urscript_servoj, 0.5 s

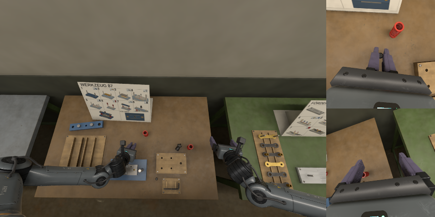R joints 9 73 -82 135 46 -58 -125, 311 -301 235, 62 -10 -78, -15 -99 0, 94. L joints 37 49 -119 108 35 -48 -111, 307 186 85, 57 -14 -81, -24 -97 0, 14. Torso joints 723. Base. Head 0 69. Camera 216 0 951, 36 0 -93, 0 -100 0
servoj([0.1498, 1.2701, -1.4300, 2.3502, 0.8096, -1.0144, -2.1884]) # right
rq_move(0) # right
servoj([0.6506, 0.8475, -2.0855, 1.8776, 0.6087, -0.8451, -1.9444]) # left
rq_move(218) # left
set_torso([0.723])
set_base([0.000, 0.000, 0.0000])
set_head([-0.0013, 1.2016])

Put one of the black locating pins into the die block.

servoj([0.1501, 1.2686, -1.4300, 2.3483, 0.8098, -1.0143, -2.1886]) # right
servoj([0.3472, 0.8204, -2.1431, 1.9722, 1.1621, -0.7719, -2.4453]) # left
rq_move(255) # left
set_base([0.000, 0.000, -0.0003])
